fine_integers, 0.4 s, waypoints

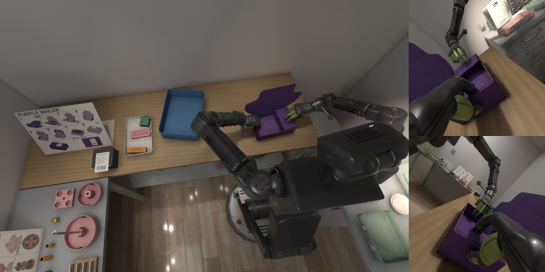R 450 -166 74, -3 45 -89, -8 89 45, 43, tips 15 17 124, 24 74 125, 7 77 126, -10 40 66, -22 39 59. L 434 55 47, 3 -21 -98, -9 97 -21, 5, tips 15 -41 124, 24 -61 125, 7 -61 125, -10 -44 57, -22 -41 51. Base. Camera -62 403 1130, 41 -3 -91, -14 -99 -3
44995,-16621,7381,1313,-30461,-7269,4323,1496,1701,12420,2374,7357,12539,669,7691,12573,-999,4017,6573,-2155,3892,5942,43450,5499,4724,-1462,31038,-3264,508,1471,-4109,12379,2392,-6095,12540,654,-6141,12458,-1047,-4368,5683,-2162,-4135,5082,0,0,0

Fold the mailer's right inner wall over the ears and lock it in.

44995,-16621,6181,1342,-31023,-4796,2276,1500,2516,12314,2374,7177,12447,569,7291,12473,-999,4017,6373,-2141,3992,5691,43405,5414,4487,-1481,31095,-3258,0,1478,-5608,11781,2295,-5507,12372,629,-5726,12276,-971,-4204,5751,-2107,-4092,5128,-3,7,4
